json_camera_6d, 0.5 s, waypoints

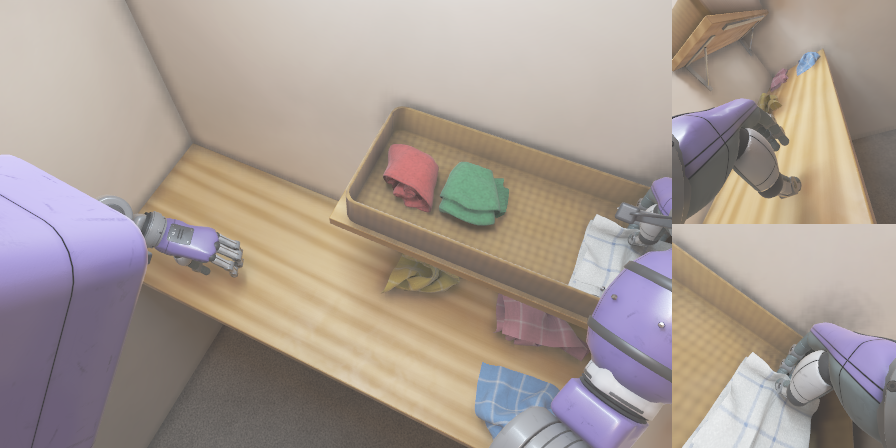R 402 18 670, 3 53 85, 44 -77 46, 0, tips 16 46 121, 20 59 125, 4 56 123, -13 55 122. L -224 88 957, 29 49 82, -95 6 30, 46, tips 15 -17 124, 21 -77 125, 4 -78 125, -13 -78 122. Base. Camera 1748, -5 -49 -87
{"right": {"position": [0.402, 0.018, 0.670], "rotation": [-0.896, -0.362, 0.256, 0.442, -0.768, 0.464], "gripper": 0.000, "thumb": [0.016, 0.046, 0.121], "index": [0.020, 0.059, 0.125], "middle": [0.004, 0.056, 0.123], "ring": [-0.013, 0.055, 0.122]}, "left": {"position": [-0.224, 0.088, 0.957], "rotation": [-0.101, 0.870, -0.483, -0.953, 0.056, 0.299], "gripper": 0.046, "thumb": [0.015, -0.017, 0.124], "index": [0.021, -0.077, 0.125], "middle": [0.004, -0.078, 0.125], "ring": [-0.013, -0.078, 0.122]}, "base": [0.000, 0.000, 0.000]}

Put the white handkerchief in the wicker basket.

{"right": {"position": [0.402, 0.019, 0.669], "rotation": [-0.896, -0.362, 0.256, 0.443, -0.768, 0.463], "gripper": 0.016, "thumb": [0.015, 0.030, 0.124], "index": [0.021, 0.062, 0.126], "middle": [0.004, 0.062, 0.125], "ring": [-0.013, 0.063, 0.122]}, "left": {"position": [-0.224, 0.088, 0.957], "rotation": [-0.101, 0.870, -0.483, -0.953, 0.056, 0.299], "gripper": 0.046, "thumb": [0.015, -0.016, 0.124], "index": [0.021, -0.077, 0.125], "middle": [0.004, -0.077, 0.125], "ring": [-0.013, -0.078, 0.122]}, "base": [0.000, 0.000, 0.000]}
